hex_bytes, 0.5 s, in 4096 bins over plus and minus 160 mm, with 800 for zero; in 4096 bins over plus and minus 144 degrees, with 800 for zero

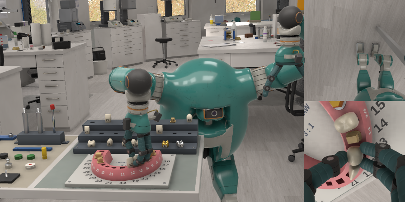R -66 444 1210, -9 99 13, 63 16 -76, 13, tips 0 -16 145, 12 15 147, -12 14 147. L 426 302 1382, 0 100 0, -100 0 -3, 126, tips 0 75 145, 12 -74 147, -12 -74 147. Base. Camera 510, -1 22 97, 100 4 0

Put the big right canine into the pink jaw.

8067F77BD800800800D7C80078581E80086180F800871816800800800800800800000800800800800800800800800800800800800
